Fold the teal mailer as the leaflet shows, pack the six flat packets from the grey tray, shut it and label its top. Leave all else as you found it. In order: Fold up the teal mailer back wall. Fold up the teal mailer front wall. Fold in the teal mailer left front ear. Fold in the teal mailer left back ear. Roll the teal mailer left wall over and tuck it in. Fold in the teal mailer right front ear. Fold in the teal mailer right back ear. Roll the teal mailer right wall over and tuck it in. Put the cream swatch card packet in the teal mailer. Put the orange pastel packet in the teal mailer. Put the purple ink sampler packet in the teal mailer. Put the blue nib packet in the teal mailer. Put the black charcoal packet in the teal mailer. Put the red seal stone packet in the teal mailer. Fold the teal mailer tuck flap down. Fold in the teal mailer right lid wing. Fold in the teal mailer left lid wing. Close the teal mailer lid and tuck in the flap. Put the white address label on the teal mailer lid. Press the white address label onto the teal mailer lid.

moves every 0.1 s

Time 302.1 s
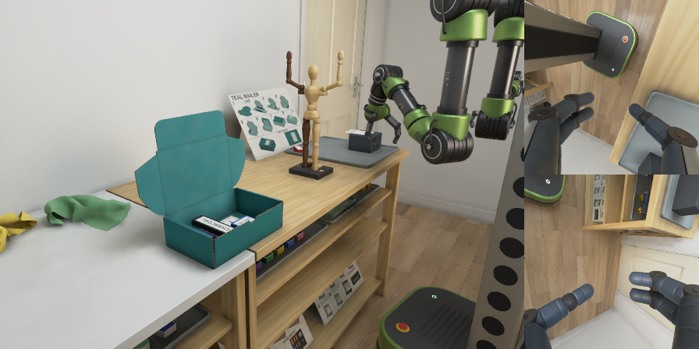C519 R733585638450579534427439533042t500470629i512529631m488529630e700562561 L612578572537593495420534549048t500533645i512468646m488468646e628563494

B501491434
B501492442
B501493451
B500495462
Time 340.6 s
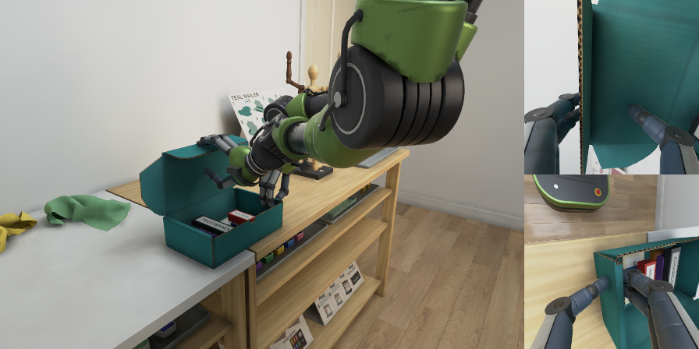C519 R505594466470588462446452431006t500488644i512511646m488511646e581508432 L467562454421508561506600495054t500530645i512459648m488459648e533511342

L501521498489500487500i500512499m500512499
Li500515498m500515498
L500507498497500496500i500516498m500516498
L500502498499500499500i500514497m500513497
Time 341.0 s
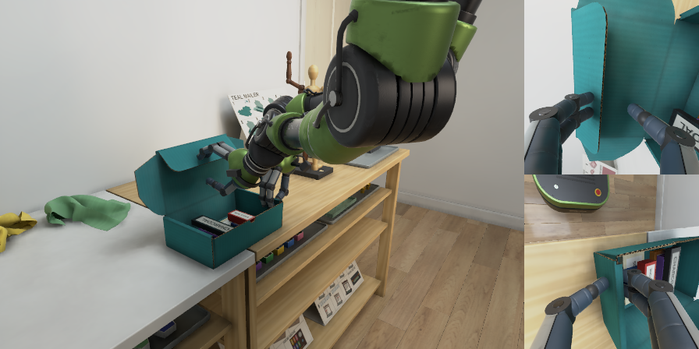C519 R505594466471588462446452431006t500488644i512511646m488511646e581508432 L468566454422519560515598488046t500531645i512468647m488468647e533511343

L500495498503500504500m500510498
L501488498507500509500
L501482498510500513500
L500478499511500514500i500502500m500502500
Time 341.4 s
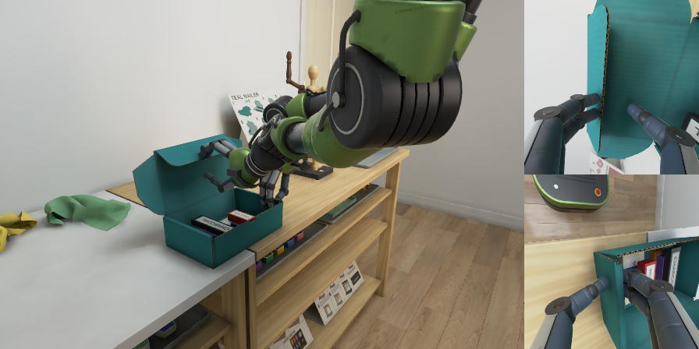C519 R505594466471588462446452431006t500488644i512511646m488511646e581508432 L467562453421506561505600496038t500531645i512476645m488477645e533511342

L497474502510500512500i500500501m500499500
L494470505507500509500i500498501m500498500
L494466504i500497501m500497501
L497466501500500501500i500496501m500496501
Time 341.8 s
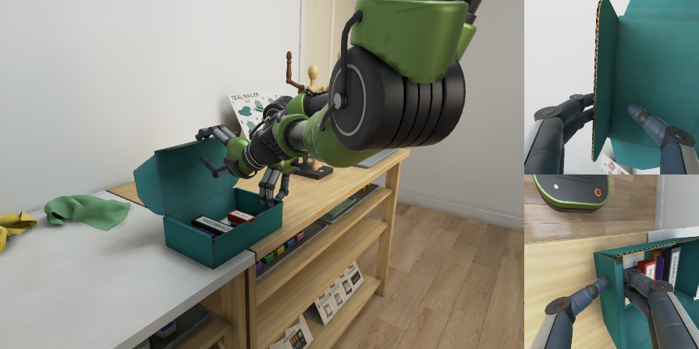C519 R505594466471588462446452431006t500488644i512511646m488511646e581508432 L466552455421494561495600503040t500531645i512474646m488474646e534512341

L500475499499500499500i500496501m500496501
Rt500519491i500482492 Li500496500
Lm500498500
hold
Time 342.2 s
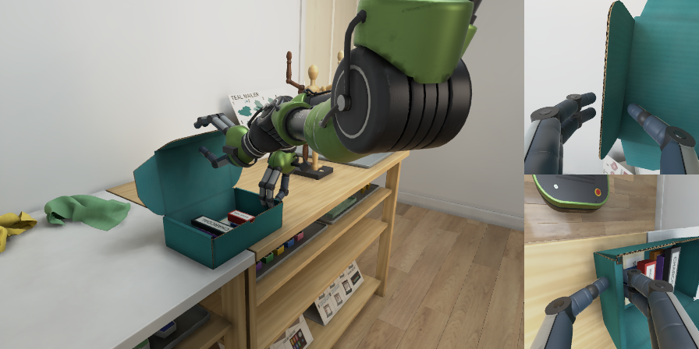C519 R505594466471588462446452431006t500488644i512511646m488511646e581508432 L466547455421496561496600502044t500531645i512470646m488471646e534512339

Lm500499500
hold
hold
R501497499t500514494i500486494m500487495 L512489485499500497500t500496500i500504500m500504500
R501495499t500505498i500495498m500495498 L522481472497500494500
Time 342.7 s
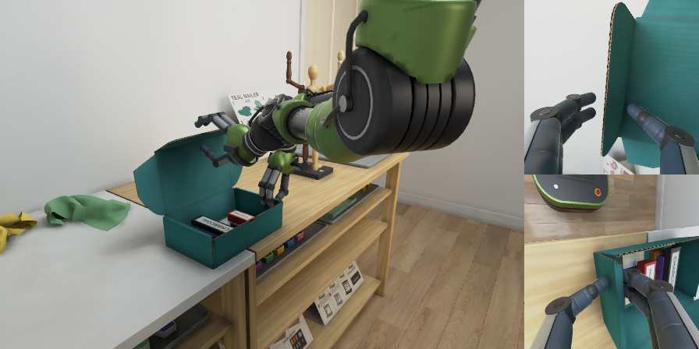C519 R505594467471588462446452431006t500488644i512511646m488511646e581508432 L467546453421497561498600502041t500529645i512471646m488472646e534512338

R501495499t500499500i500501500m500501500 L525487465499499488500t500496500i500505500m500504500
R502493499t500498500i500502500m500502500 L520501468502499483500t500495499i500504499m500504499
R503482501t500497500i500503500m500503500 L514515473505498480500t500499500i500501500m500501500
R504469504t500497500i500504500m500504500 L509522478506498479500t500495499i500504499m500504499
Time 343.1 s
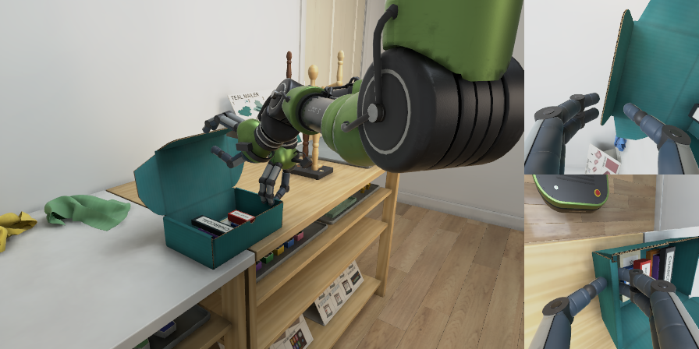C519 R505590467470588462446452431013t500485645i512514647m488514647e582508431 L474546442421512560517598504033t500525645i512475646m488476646e538512326

R504462507497503500500t500489501i500513500m500512500 L505524480507498479500t500501501i500500501m500499501
R506464507494507500500t500491501i500511500 L501523480508499479500
R505473507490511501500t500493501m500508500 L496519480509499480500
R505483507488514501500t500497500i500503500m500503500 L492515479511500480500
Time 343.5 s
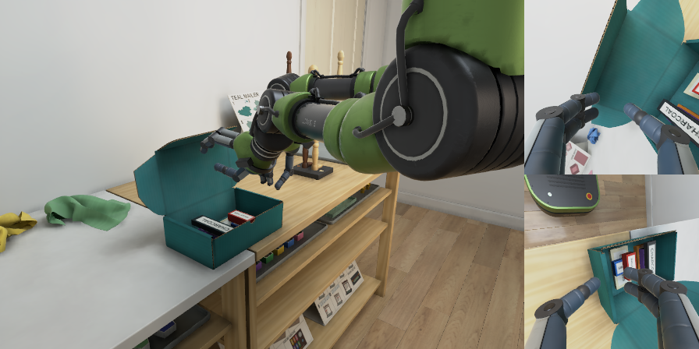C519 R507579469466585459441447439033t500475646i512525647m488525647e585509431 L474554436425525561541590513034t500526646i512475647m488475647e540512321

R505490507486517501500 L488512479512500481500
R505493507486518501500 L485511479513501482500
R505494507485518501500 L483509479513501482500
R504494507486517501500 L482509479514501482500
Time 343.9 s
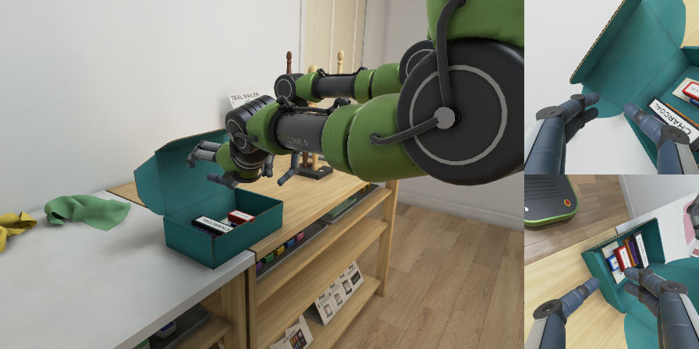C519 R508577472456577453431438463034t500474645i512525647m488525647e585508435 L469559429432532566559577525034t500526646i512475647m488475647e545511318

R504494506486517501500 L482508479514501482500
R504494506486518501500 L482508480514501482500
R504494505485518500500 L482506479513501482500
R504493506485518500500 L482506479513502482500
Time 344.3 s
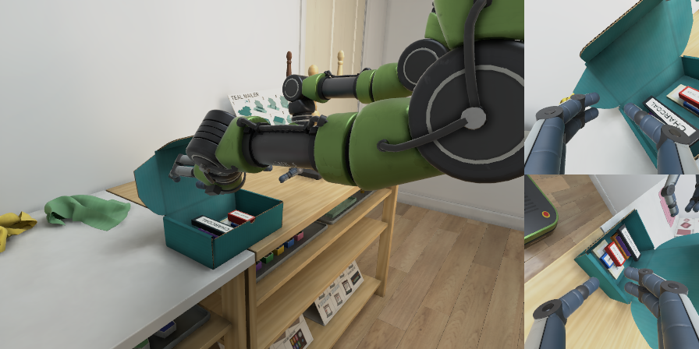C519 R509575473447569451427433485034t500474645i512525647m488525647e585508437 L463561423439535571573560533034t500526646i512475647m488475647e547511321

R504494505485518500500 L481505478512503481500
R504494505486518501500 L480504478512503481500
R504494505486517501500 L480501477511504481500
R504494505486517500500 L480500476510505481500
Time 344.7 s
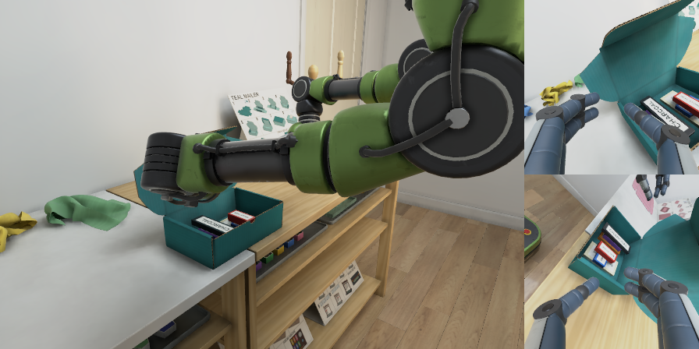C519 R510572476435560453427433515034t500474645i512525647m488525647e586507439 L456563415451537579586534537034t500526646i512475647m488475647e543512327

R504493505486517500500 L479499475509506481500
R504493506486518500500 L479499475508507480500
R504494506485518500500 L479498474508507480500
R504494506485518500500 L480498476507506481500
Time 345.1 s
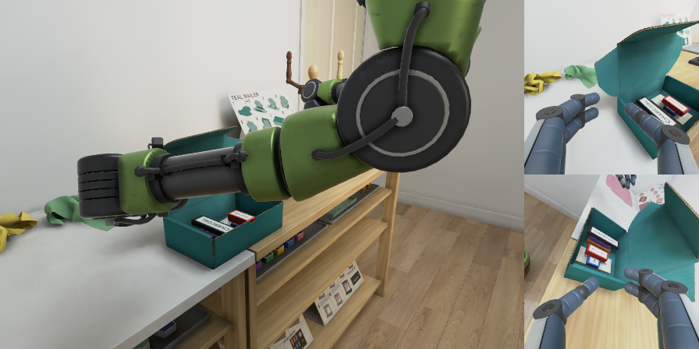C519 R510570478427553458432437538034t500474645i512525647m488525647e588508440 L450563408465538586594513533034t500526646i512475647m488475647e532512332

R504494506485518500500 L486498482505504487500
R503494506486517500500
R504494507486517500500 L499499496501501498500
R504494507486517500500
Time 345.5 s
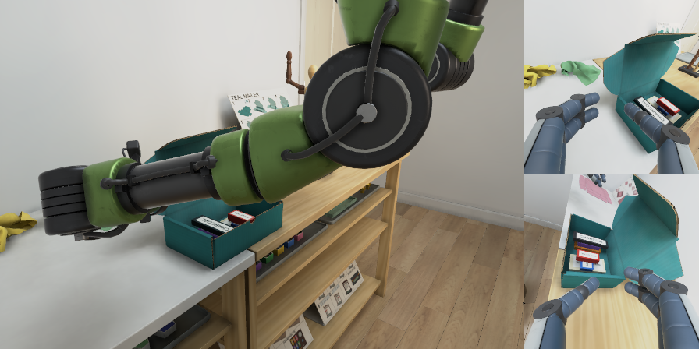C519 R511568481418546466444447564034t500474645i512525647m488525647e590508441 L447563403472538589595500530034t500526646i512475647m488475647e525511333

R504495507485518500500 L501499500
R503495506485518500500
R503495506485518500500
R503495506485517500500
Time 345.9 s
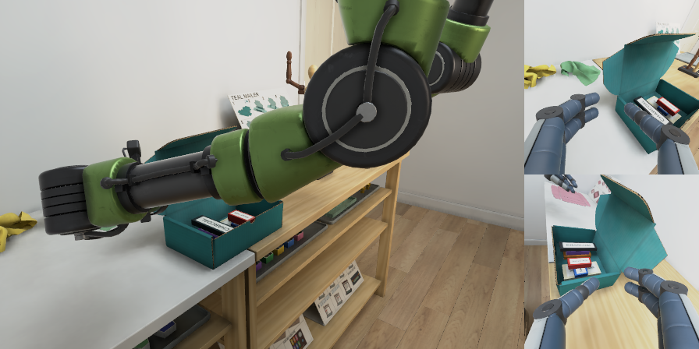C519 R512567483412542476459461582034t500474645i512525647m488525647e593509439 L447563404472538589596500530034t500526646i512475647m488475647e524511333

R503495507486517500500
R504495507486517500500
R503495507485518500500
R503495507485518500500
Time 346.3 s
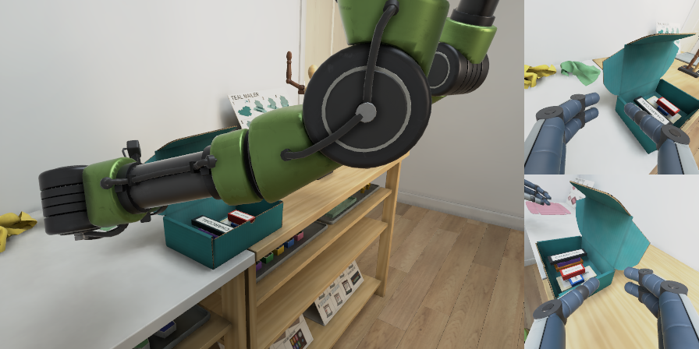C519 R512565486409539486475474593034t500474645i512525647m488525647e595509437 L447563403472538588596500530034t500526646i512475647m488475647e524511333

R503495507485518500500
R503495507485517501500
R503495506485517501500
R503494506486516501500
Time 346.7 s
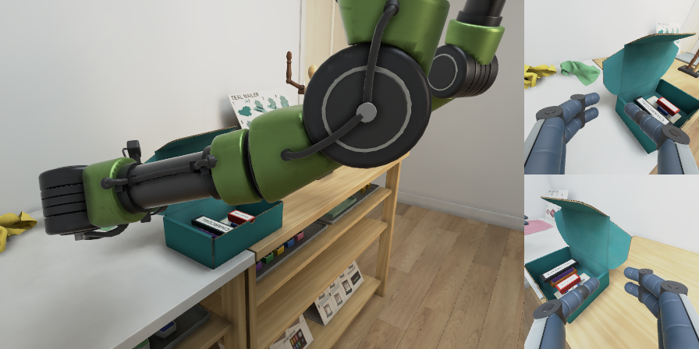C519 R513563489407538500497493600034t500474645i512525647m488525647e598510434 L447563403472538588596500530034t500526646i512475647m488475647e524511333

R502495504490512501500
hold
hold
hold
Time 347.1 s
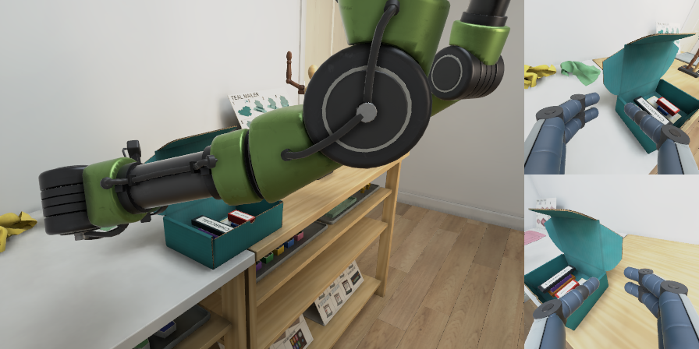C519 R513563490407537505505500600034t500474645i512525647m488525647e599511431 L447563403472538588596500530034t500526646i512475647m488475647e524511333

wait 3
L501499500
hold
hold
R483505510500498500500 L488504515500502500500
R465510520500497500500 L475509530500503500500
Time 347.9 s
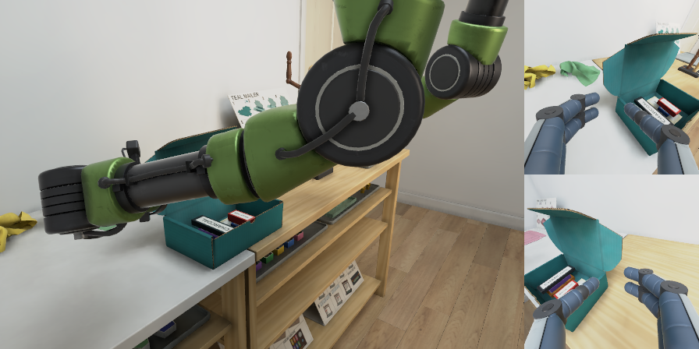C519 R512563491407537504505500600034t500474645i512525647m488525647e598511433 L446563405473538589596500529034t500526646i512475647m488475647e523511333

R451513529500496500500 L464513542500505500500
R447514529500495499500 L463514546500505500500
R449511518500495499500 L472511546499505500500
R454507502500495499500 L486507545499504500500
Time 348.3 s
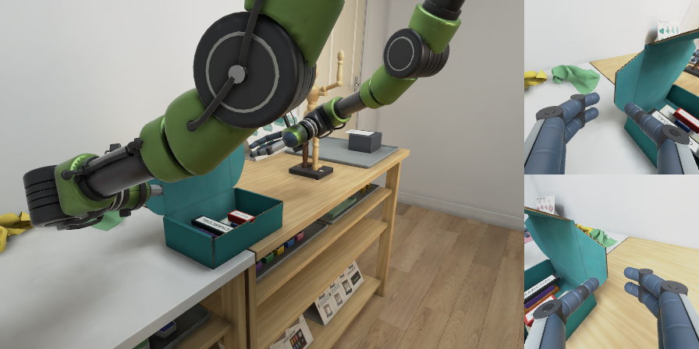C519 R495568500407537499499500600034t500474645i512525647m488525647e584502454 L434568420478537590597500524034t500526646i512475647m488475647e501504342

R463503484 L503503540
R472500474501500500500 L515500535500499500500
R481499472501508500500 L520499526500492500500
R488498475501515500500 L518498518500486500500
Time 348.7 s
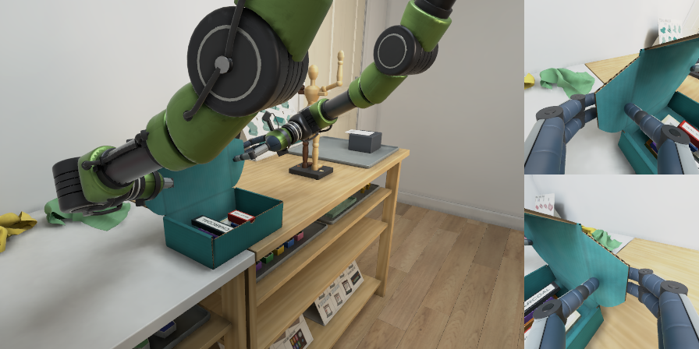C519 R483569494407538499499500600034t500474645i512525647m488525647e578500454 L436569433478538590597500524034t500526646i512475647m488475647e499503347

R493497480500520500500 L515498511500481500500
R496497484500522500500 L513498507500479500500
R498498487500523501500 L512498506501478500500
R500498489500523501500 L511498505501478501500
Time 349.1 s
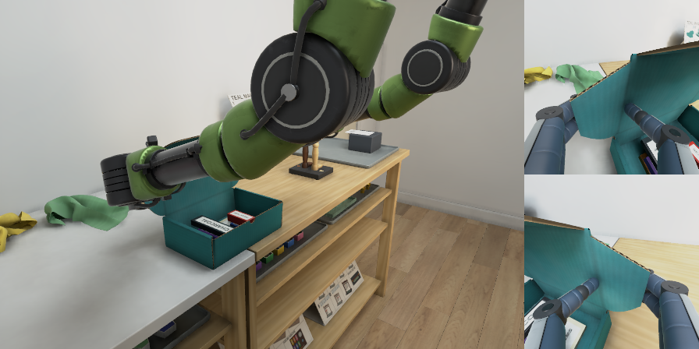C519 R481569489410538521523499597035t500474645i512526647m488527647e587508437 L440569436458538582589500546035t500526646i512475647m488474647e515509343

R500498489500523501500i500499500 L511498506501478501500
R501498489500522501500m500496499 L512498506501479500500m500503500
R500498487500522501500m500497499 L514498506500479500500m500504499
R499498485500522501500t500504499i500495499m500495499 L515498506500479500500m500505499
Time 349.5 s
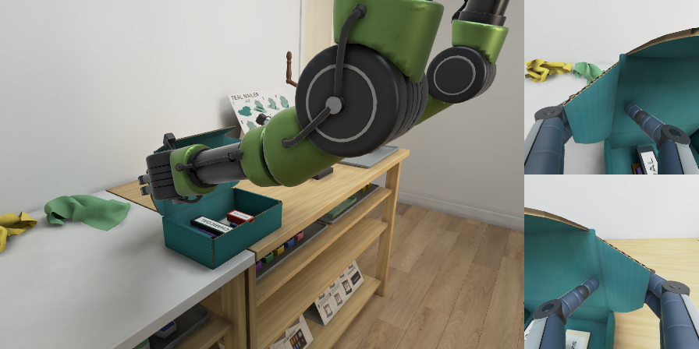C519 R481568486418538544547500588037t500474645i512528647m488529647e595511426 L443568438439538569575500566036t500526646i512474647m488472647e526511339

R499498482500520500500t500507498i500493498m500493499 L517498506500481501500i500502499m500505499
R498499479500516500500t500508498i500492498m500492499 L519498505500485500500i500502499m500505499
R498498478499506499500t500496501i500499500m500497500 L520498506499495499500
R498498478498497498500t500494502 L520498506498504498500m500506499
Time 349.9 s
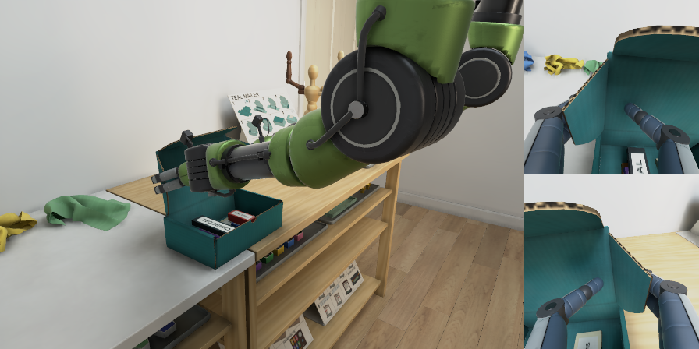C519 R481568481428538558563500578028t500480644i512523646m488526647e600512420 L448568439427539557562500579036t500526646i512475646m488472647e532512336

R499498484498493498500i500502501m500498500 L515498505498507498500
Lm500508499
Rm500494500 Li500503500m500509499
Ri500495499m500494499
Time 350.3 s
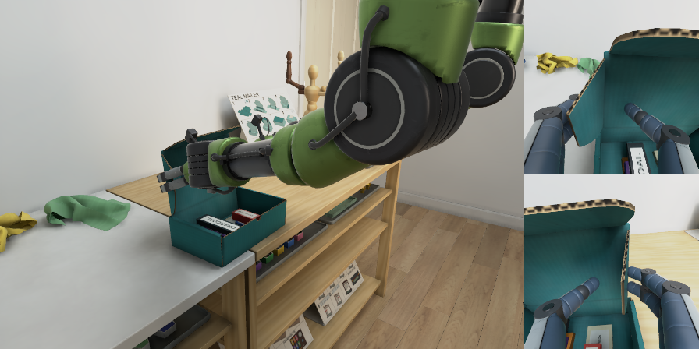C519 R481567477426540554559500581037t500474646i512529647m488528647e601512420 L452568440431541560566500575036t500526646i512473647m488472647e533512335

Ri500494499m500494499 L502499501i500504500m500509498
Ri500493499 Lm500509498
Ri500493499m500494499
Rt500506500i500497499m500497499 Lt500494500i500502500m500505499
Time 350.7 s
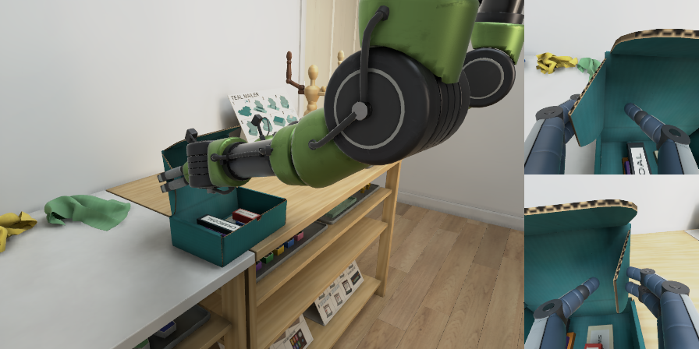C519 R481567477426541554559500581035t500474646i512528647m488525647e601512420 L452568440431541560566500575035t500526646i512475647m488473647e533512335

Ri500499499m500499499 Li500501500m500503499
Lt500494500m500502499
Rt500506500 Lt500494499i500501499
Rt500506500i500499500m500499500 Lt500494500m500502499
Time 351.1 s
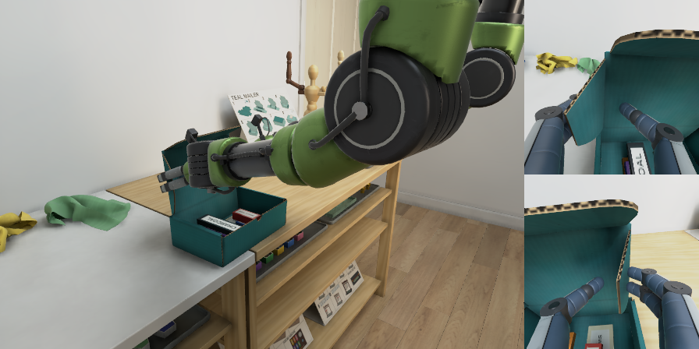C519 R481567477426541553559500581029t500482646i512530647m488527647e601512420 L452568440431541560566500575029t500518645i512474647m488471647e533512335

Rt500506500m500499500 Lt500495500m500502499
Rt500506500i500499500 Lt500495500i500501500
Rt500506500 Lt500495500i500501500m500502499
Rt500506500 Lt500495500i500501500m500502500
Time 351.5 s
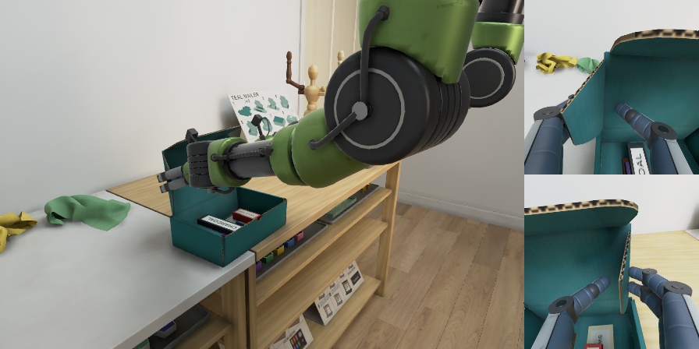C519 R481567477426541553559500581023t500489646i512530647m488528647e601512420 L452568440432541560566500575024t500512645i512472647m488470647e533512335

Rt500506500 Lt500495500m500501500
Rt500502499i500497499m500497499 Lt500495500
Rt500505497i500493498m500493498 Lt500499499m500503499
Rt500509494i500489497m500489497 Lt500497498i500505499m500506499
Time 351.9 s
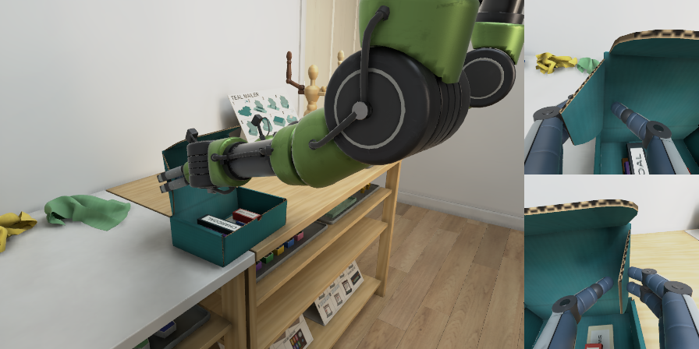C519 R481567477426541553559500581016t500495644i512529646m488527647e601512420 L452568441432541560566500575020t500507645i512472647m488469647e533512335

Rt500511494i500487497m500487497 Lt500493496i500510498m500510498
Rm500489497 Lt500488494i500513497m500514497
Rt500505498i500489498m500491498 Li500512497
Rm500491498 Lt500493497i500512497m500512497
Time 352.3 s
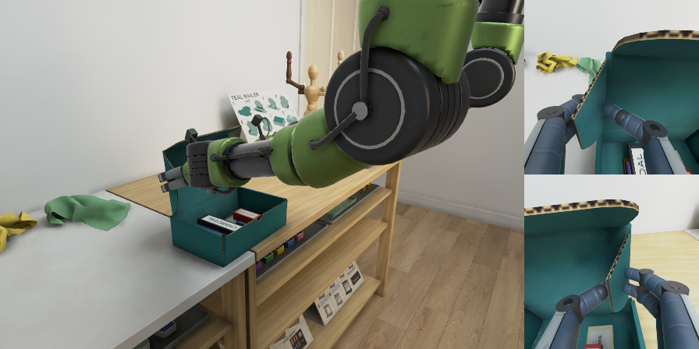C519 R481567477426541554559500581004t500502640i512525646m488521646e601512420 L452568440431541560566500575002t500496639i512478646m488476646e533512335

Lm500510497
Rt500505498i500489497m500491497 Lt500498499i500510497m500509497
Lt500498500i500510497m500509498
Rm500490497
hold
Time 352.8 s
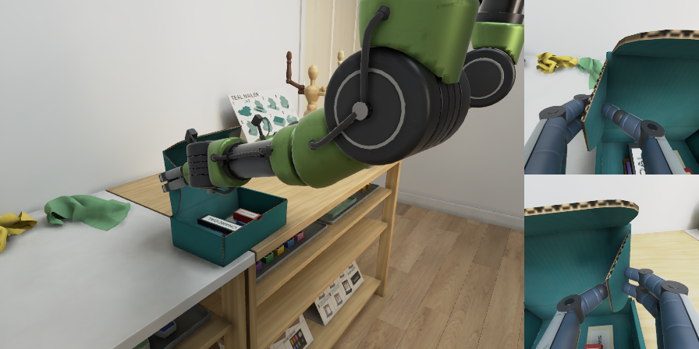C519 R481567477426541554559500581004t500502641i512525646m488521646e601512420 L452568440431541560566500575000t500494640i512480646m488479646e533512335

Ri500488497 Lt500497499
Li500510497
Lt500496498m500509497
hold
Ri500489497 Li500511497
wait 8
Rt500505497
hold
hold
hold
hold
hold
Lm500509498
hold
hold
hold
R499499497 L503499502
R498499496 L503499504t500496498
R497499495 L504499505
R497499494i500488497 L504499505
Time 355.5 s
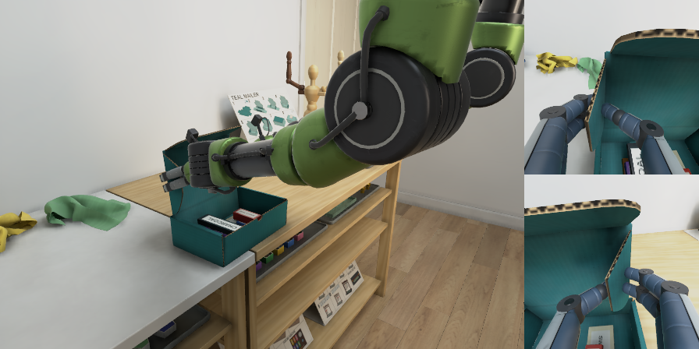C519 R480567477426541554559500581004t500502641i512525646m488521646e601512420 L452568441431541560566500575000t500494640i512479646m488479646e533512335

Rm500490497
L503499503
R498500496
hold
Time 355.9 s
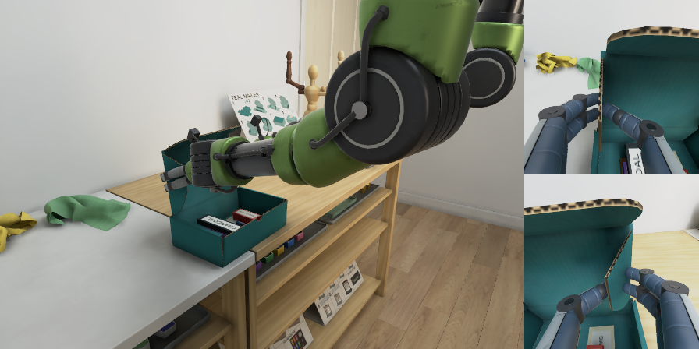C519 R480567476426540554559500580005t500502641i512526646m488522646e601512419 L453568441431541560566500575000t500495640i512478646m488479646e533512335

hold
Lt500495497
hold
R499500496 L503499502501502501500
R501500494501498501500 L505499501
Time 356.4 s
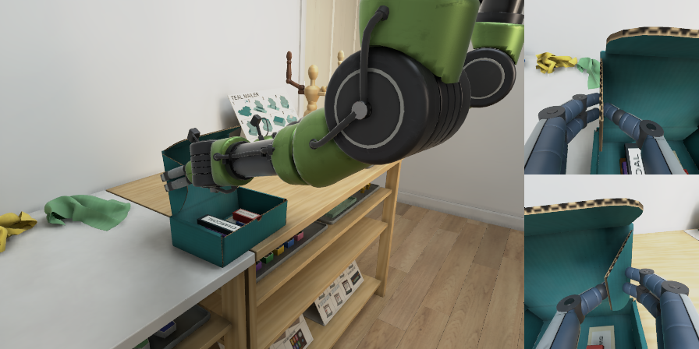C519 R480567476426540554559500580005t500502641i512526646m488522646e601512420 L453568441431541560566500575000t500495640i512478647m488479646e533512335

R503502491503497503500 L508501499503503503500
R507504489505496506500 L511502496504504505500i500514496
R511507487506495509500i500486496 L515504493506504507500
R514509486507494511500 L517506491507505508500
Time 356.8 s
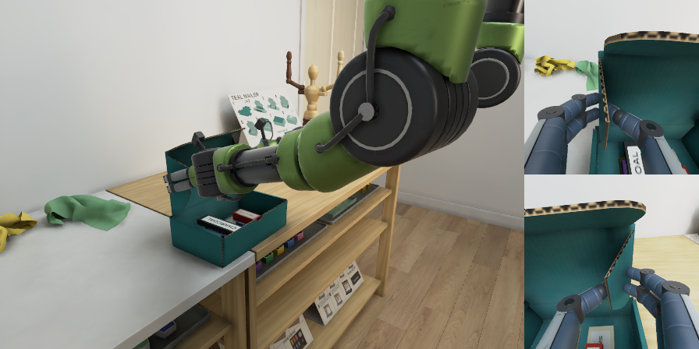C519 R482568474423533554558500582006t500502641i512527646m488522646e602512418 L455568440431535563568500574000t500495641i512477647m488478646e534512333

R515512485507494512500 L518508490508505508500
R515514486508494512500 L518510490509506508500m500509497
R514516487508494512500i500484496 L517512490509506509500
R513518488508494512500 L516514490509506509500
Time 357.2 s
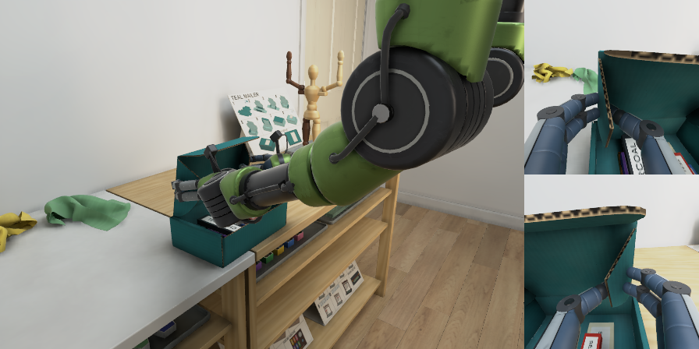C519 R487571470417517553553500585006t500502641i512528646m488522646e603512418 L460570436431522569571500570001t500495641i512476646m488478646e535512332

R512518490507494512500i500485497 L514515491509505508500t500494496
R510517492506495511500 L512515492508505507500
R507513495504496509500 L508512494506504505500
hold
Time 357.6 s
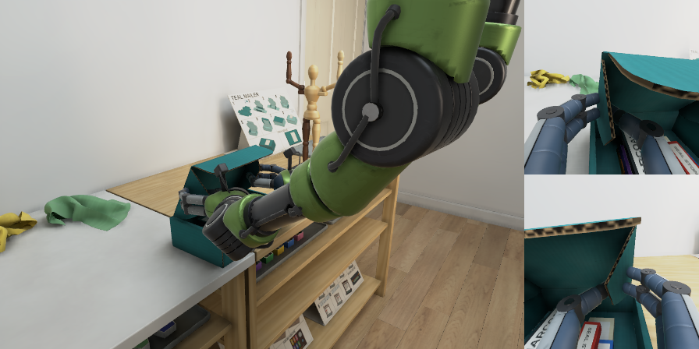C519 R492576468413502550550500587006t500502641i512528646m488521646e597512423 L464574433433509574574500567000t500495641i512477646m488478646e533512334

Ri500486497 L503504499i500514497
Li500513497
L502501501
hold
R499501499 L502501501500501500500t500495497i500510498m500507498
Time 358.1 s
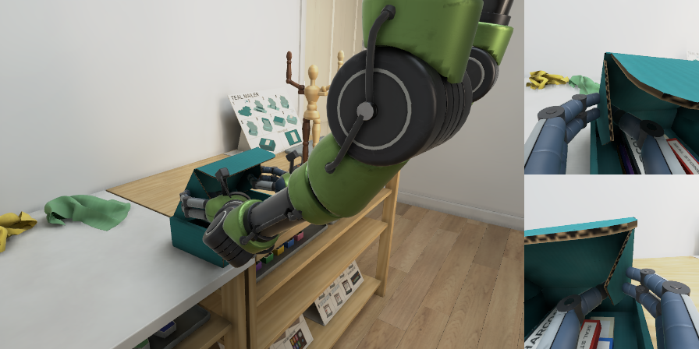C519 R492577468413500549549500587005t500502641i512527646m488521646e595511424 L464575432434507574575500567000t500495641i512478646m488478646e533512334

R501501502 L502501500t500498499i500503500m500502500
R504501505 L502501498t500501500i500499500m500499500
R507501507 L504501495t500502500i500498500m500498500
R507501508t500506497i500489498 L507501492t500504500i500497499m500498499
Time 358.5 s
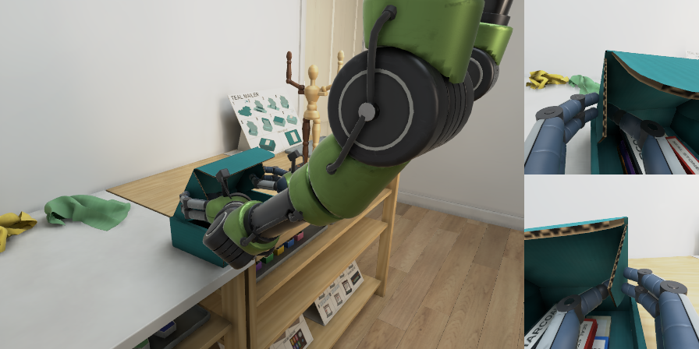C519 R493577470413500549549500587002t500503641i512523646m488519645e595511424 L465575431434507575575500566005t500496641i512475647m488475647e533512334

R507501506i500491498 L514500485498500503500t500505500i500497499m500497499
R505501504i500493498 L521498477496500507500t500521503i500491500m500490500
Rt500506497m500491497 L525495466492502507500t500523504i500493501m500492500
R502500501m500490497 L525490459488504506500t500521503i500497500m500497500
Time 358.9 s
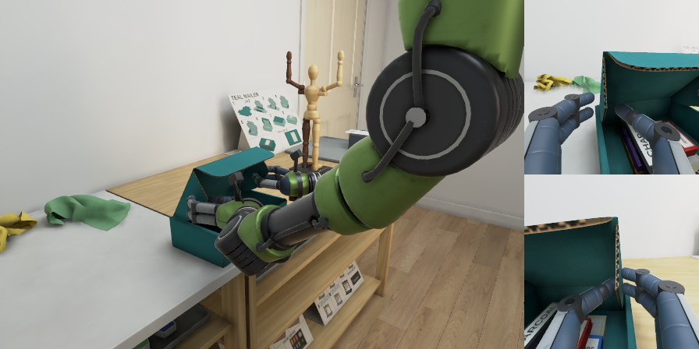C519 R495577471413500548548500587000t500503640i512520646m488519645e596511425 L472575423435508575576509565032t500517644i512468647m488467646e540512327

L518485458484505505500t500512502i500503500m500503500
L510481462482505505500t500506501i500505500m500506500
L500479470480505506500t500503501i500506500m500507500
L493478476479505506500
